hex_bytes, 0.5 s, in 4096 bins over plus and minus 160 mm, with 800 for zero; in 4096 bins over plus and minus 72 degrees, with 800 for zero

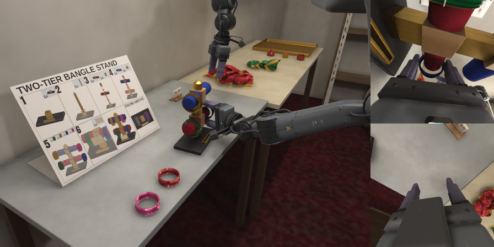R 135 376 1181, -13 99 1, -30 -5 95, 70. L 79 448 929, -62 11 78, -11 -99 5, 63. Base. Camera 532, 0 47 88, 100 -1 0

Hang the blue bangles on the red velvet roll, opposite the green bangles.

8008008008008008004109727C8748800800800616800800800
